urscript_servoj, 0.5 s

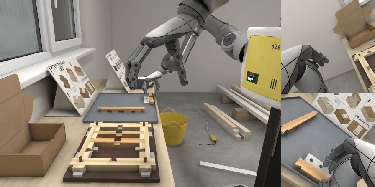R joints 34 115 -89 128 -2 -24 112, 411 -532 54, 0 0 -100, 98 -21 0, 28, tips 15 28 134, 26 73 135, 7 73 135, -11 43 71. L joints 93 72 -66 106 -101 80 -123, 603 202 331, 0 0 -100, -100 0 0, 104, tips 9 10 133, 25 -112 135, 6 -113 135, -11 -113 131. Torso joints 616. Base. Camera 743 645 448, -21 -93 -31, -98 22 1
servoj([0.6000, 2.0066, -1.5482, 2.2374, -0.0397, -0.4197, 1.9570]) # right
rq_move(186) # right
set_thumb([0.015, 0.028, 0.134]) # right
set_index([0.026, 0.073, 0.135]) # right
set_middle([0.007, 0.073, 0.135]) # right
set_ring([-0.011, 0.043, 0.071]) # right
servoj([1.6259, 1.2595, -1.1546, 1.8547, -1.7606, 1.3938, -2.1492]) # left
rq_move(0) # left
set_thumb([0.009, 0.010, 0.133]) # left
set_index([0.025, -0.112, 0.135]) # left
set_middle([0.006, -0.113, 0.135]) # left
set_ring([-0.011, -0.113, 0.131]) # left
set_torso([0.616])
set_base([0.000, 0.000, 0.0000])

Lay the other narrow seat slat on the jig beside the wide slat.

servoj([0.5859, 1.9537, -1.5681, 2.1986, -0.1167, -0.4358, 2.0192]) # right
set_thumb([0.015, 0.029, 0.134]) # right
set_base([0.000, 0.000, 0.0005])
